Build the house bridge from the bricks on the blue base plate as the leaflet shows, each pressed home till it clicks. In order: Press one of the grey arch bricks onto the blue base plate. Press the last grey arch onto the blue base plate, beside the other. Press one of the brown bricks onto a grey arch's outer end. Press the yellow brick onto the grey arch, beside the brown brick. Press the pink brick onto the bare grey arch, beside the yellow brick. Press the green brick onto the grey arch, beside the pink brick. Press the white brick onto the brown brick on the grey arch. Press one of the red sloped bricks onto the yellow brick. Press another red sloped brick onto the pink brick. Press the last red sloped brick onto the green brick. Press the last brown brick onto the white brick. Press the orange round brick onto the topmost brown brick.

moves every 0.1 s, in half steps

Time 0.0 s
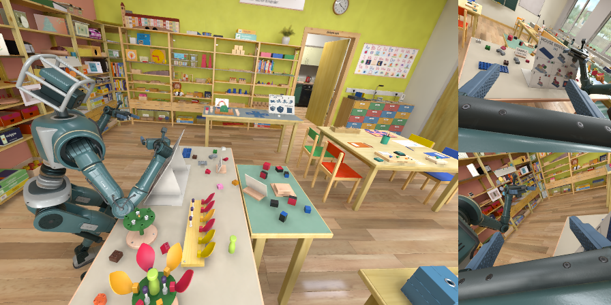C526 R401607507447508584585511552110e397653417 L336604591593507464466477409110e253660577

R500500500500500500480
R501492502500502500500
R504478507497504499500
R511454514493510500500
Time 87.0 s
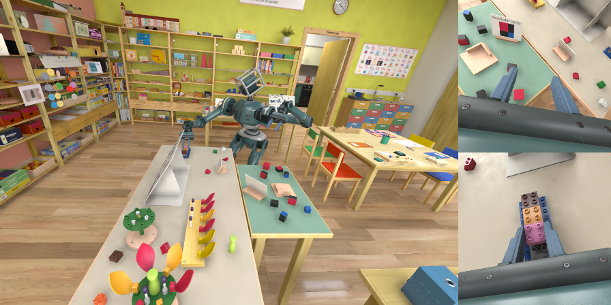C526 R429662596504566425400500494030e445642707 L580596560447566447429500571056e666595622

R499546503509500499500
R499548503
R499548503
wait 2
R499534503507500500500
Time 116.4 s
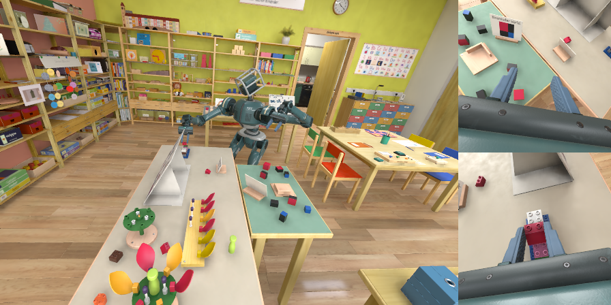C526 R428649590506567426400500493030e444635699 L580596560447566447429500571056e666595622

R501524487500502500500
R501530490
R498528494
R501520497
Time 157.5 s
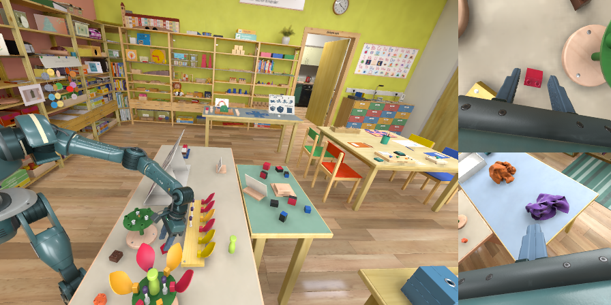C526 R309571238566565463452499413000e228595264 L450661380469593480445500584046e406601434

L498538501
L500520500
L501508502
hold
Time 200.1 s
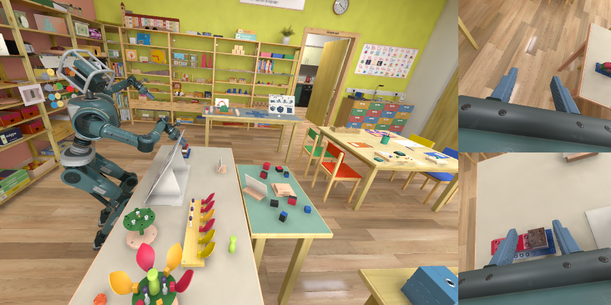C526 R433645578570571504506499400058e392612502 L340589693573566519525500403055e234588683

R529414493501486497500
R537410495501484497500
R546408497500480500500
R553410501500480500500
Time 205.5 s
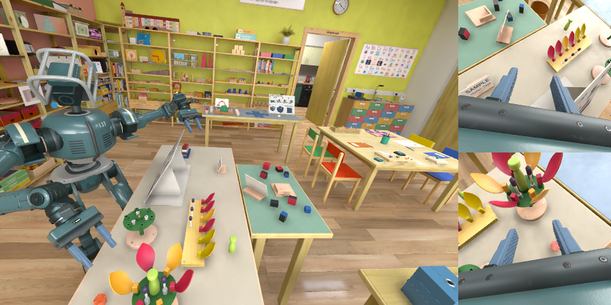C526 R420631339567568472461500408058e311606361 L461589507553566447429500430055e399588594

R492590472499476498500
R493590471499476498500
R493586474499476498500
R493576478499478498500
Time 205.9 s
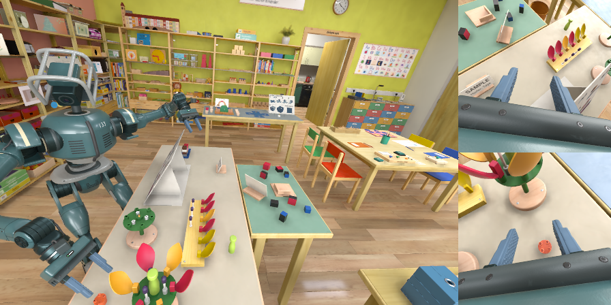C526 R418651334572567484478500402058e307614362 L461589507553566447429500430055e399588594

R495554484499484498500
R498534489500490500500
R500514496
hold
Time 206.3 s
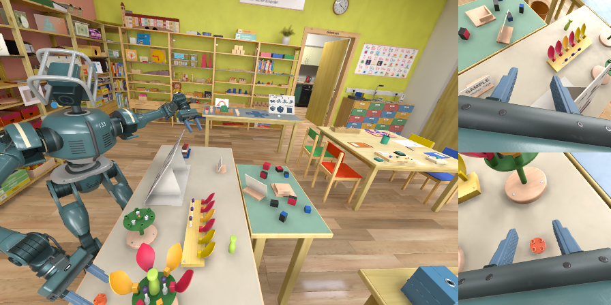C526 R418657332573567489485500401058e307618363 L461589507553566447429500430055e399588594

hold
R499500498500500500500
hold
R500500500
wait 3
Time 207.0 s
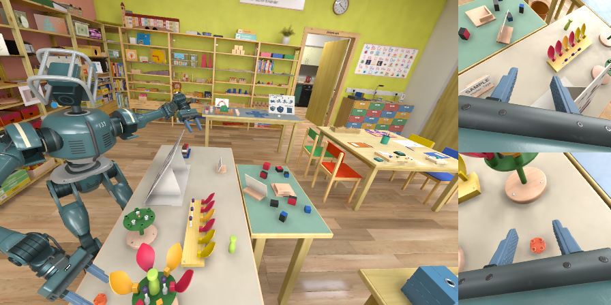C526 R417657332573567489485500401058e307618363 L461589507553566447429500430055e399588594

R499500503
hold
hold
hold
R495516503500502500492
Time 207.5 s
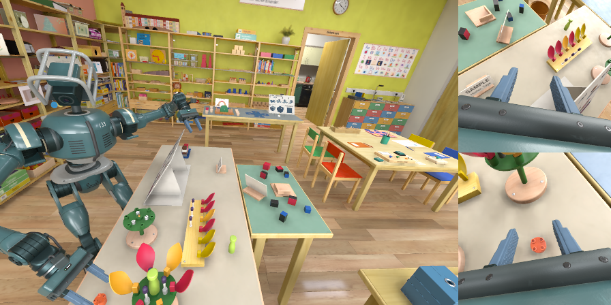C526 R417657332573567489485500401058e307618363 L461589507553566447429500430055e399588594

R492532505500504500488
R491546504
R492552503500502500500
R497542502
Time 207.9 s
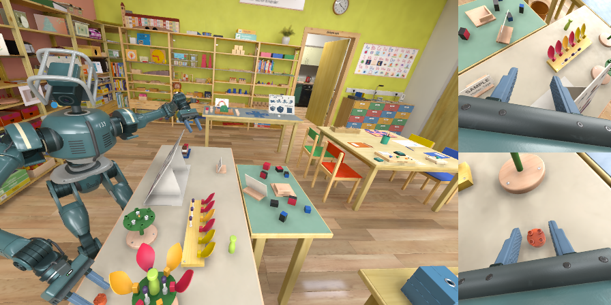C526 R415666333573567487483500402046e305621364 L461589507553566447429500430055e399588594

R498522501
R500508500
hold
hold
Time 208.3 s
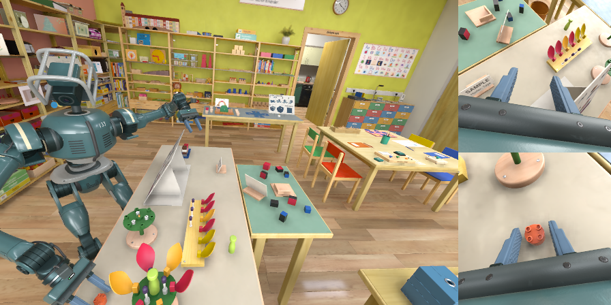C526 R415669333573567487483500402046e305623364 L461589507553566447429500430055e399588594

R500500500500502500460
R500500500500500500460
R500500500500500500460
R500500500500500500467
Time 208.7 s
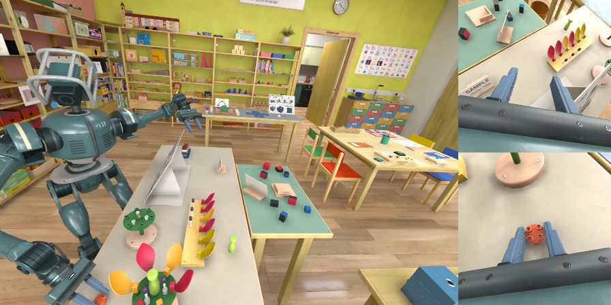C526 R415669333573567487482500402031e305623364 L461589507553566447429500430055e399588594

hold
hold
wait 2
R500490500
R498480501
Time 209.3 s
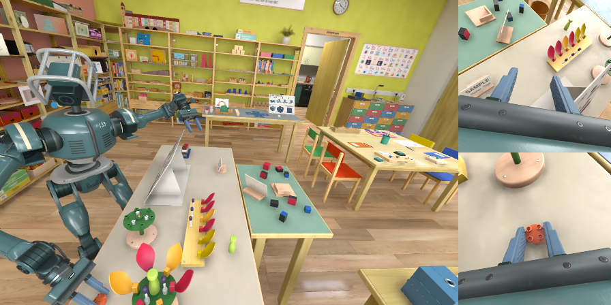C526 R415669333573567487482500402030e305622364 L461589507553566447429500430055e399588594

R493464507
R486448516
R482438535500496500500
R481436555
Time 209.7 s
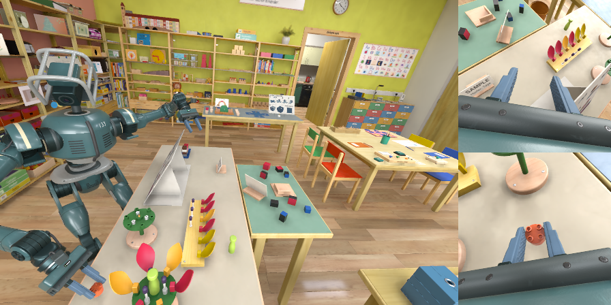C526 R413658337573567488483500401030e300618362 L461589507553566447429500430055e399588594

R490436569500496500500
R498438578500496500500e490474492
R504442581500494500500
R508444583500494500500
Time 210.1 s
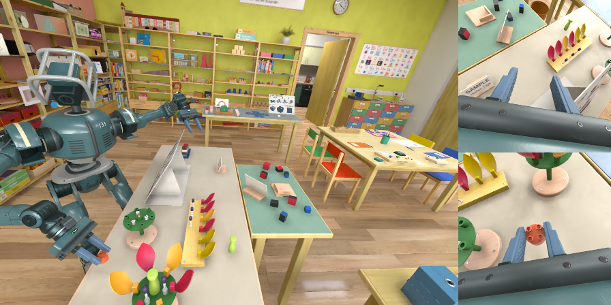C526 R412644354574567490486500401030e297613360 L461589507553566447429500430055e399588594

R513444587
R517446585500496500500
R516450580500494500500
R516456573
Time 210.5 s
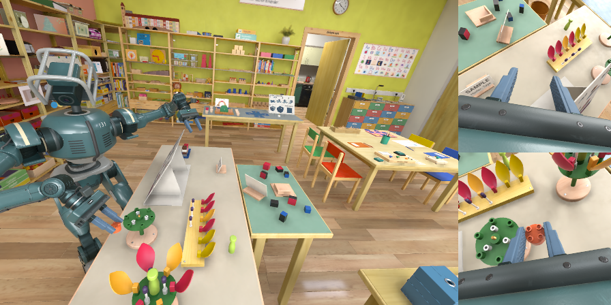C526 R415633370574567492489500401030e304611360 L461589507553566447429500430055e399588594

R513466556500496500500
R507478533
R503490515
hold
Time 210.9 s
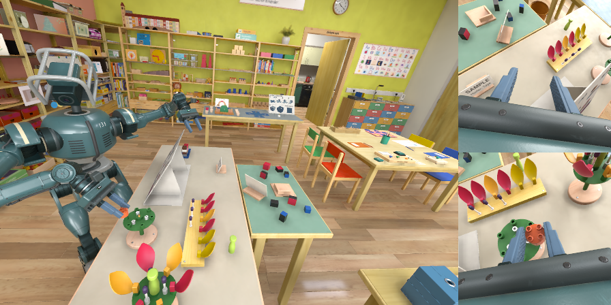C526 R417627381574567493491500400030e309609361 L461589507553566447429500430055e399588594

hold
hold
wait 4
R502500499 B499501500
B497503500
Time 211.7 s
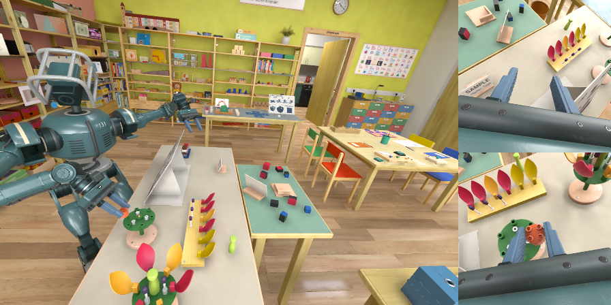C526 R417627381574567493491500400030e309610361 L461589507553566447429500430055e399588594

R500500500 B494506500
B490510500
B487513500
B484516500
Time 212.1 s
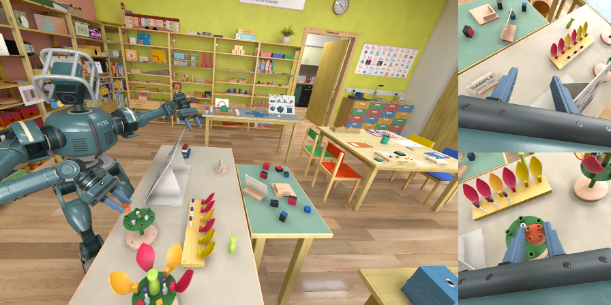C526 R416627386574567493491500400030e308610367 L460589513553566447429500430055e398588599

B481518501
B479521501
B476524500
B474527500
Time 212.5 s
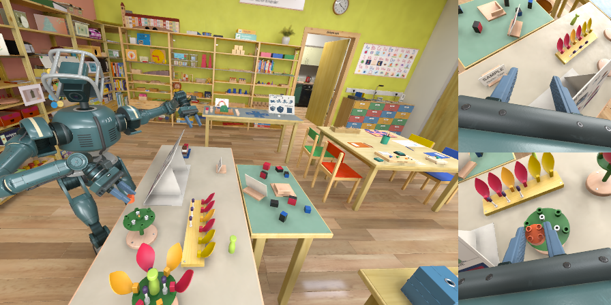C526 R414627402574567493492500400030e306610380 L458589528553566447429500430055e396588613

B471528500
B469530500
B468532500
B466534500
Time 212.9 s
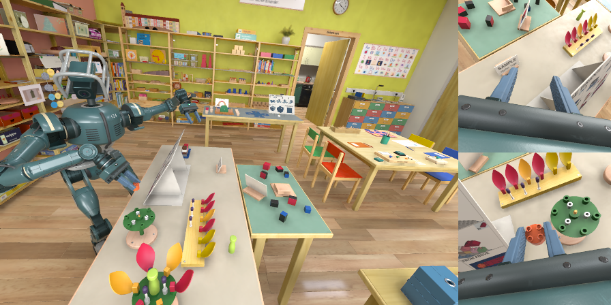C526 R411627421574567493492500400030e303610399 L455589548553566447429500429055e393588632

B465535501
B463537501
B462538500
B462538500
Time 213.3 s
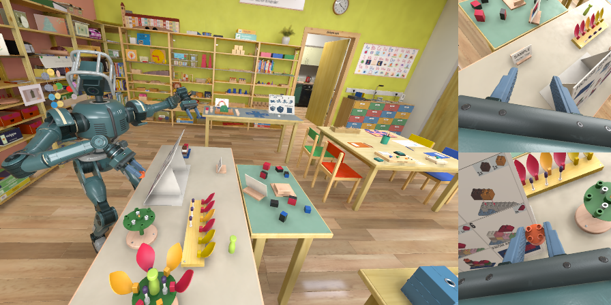C526 R408627445574567493492500400030e300610422 L452589571553566447429500429055e390588655

B462538500
B462538500
B462538501
R500500500 B463537501
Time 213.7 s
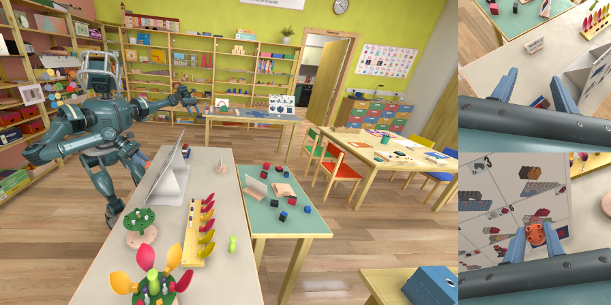C526 R405627469574567494492500400030e297610446 L448589595553566447429500429055e386588679

B463536500
B464535500
B466534500
B467533500
